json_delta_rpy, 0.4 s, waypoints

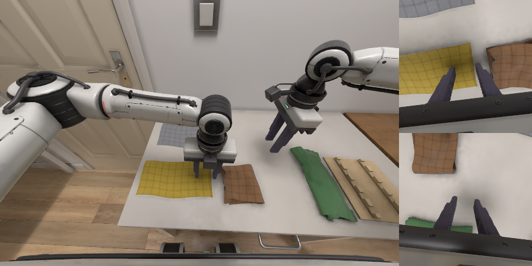R 424 -246 902, 0 0 -100, 100 -3 0, 40. L 346 -21 834, 0 3 -100, -3 -100 -3, 48. Base. Head 0 48. Camera 149 0 1260, 67 0 -74, 0 -100 0

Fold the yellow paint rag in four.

{"right": {"position": {"x": -0.1, "y": 0.1, "z": 0.1}}, "left": {"position": {"x": -0.8, "y": 1.4, "z": -20.2}}}
